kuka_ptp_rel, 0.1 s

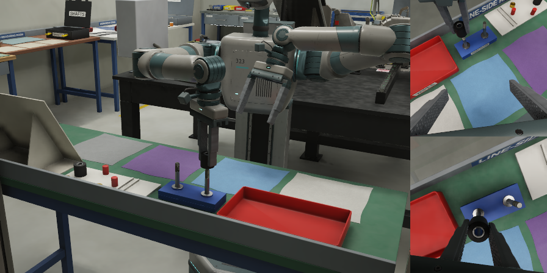R joints 96 9 -86 68 -86 96 -80, 697 0 145, 0 0 -100, -64 -77 0, 39. L joints 114 39 -90 138 -92 76 -111, 482 87 226, 38 -24 -89, -53 -85 0, 128. Torso joints 627. Base. Camera 1837 370 645, -89 -30 -34, -32 95 1

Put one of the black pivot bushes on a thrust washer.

R: PTP_REL {A1 -0.19, A2 0.11, A3 -0.08, A4 0.31, A5 -0.11, A6 -0.18, A7 0.18}
R: GRIP(0.3)
